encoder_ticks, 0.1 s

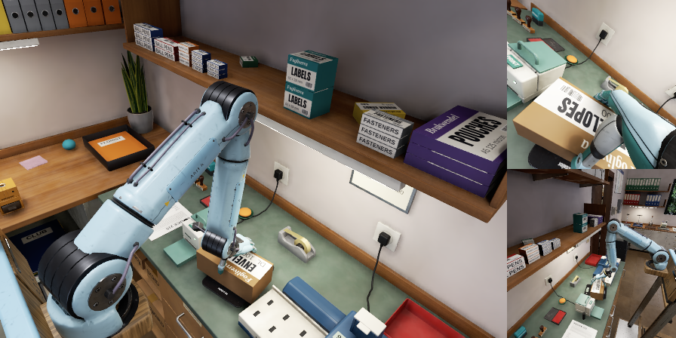R joints -9 57 0 135 -10 -52 8, 619 65 958, 1 14 -99, 97 22 4, 96, tips 15 -16 120, 21 112 120, 4 111 124, -13 111 119, -28 106 101. Torso joints 877. Camera 101 -554 1837, 58 61 -54, 74 -67 4
1942,2699,2051,3585,1929,1456,2144,96,15,-16,120,21,112,120,4,111,124,-13,111,119,-28,106,101,877

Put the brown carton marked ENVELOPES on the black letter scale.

1938,2716,2050,3576,1938,1453,2142,96,12,0,123,21,101,124,5,100,125,-13,103,122,-28,106,101,877
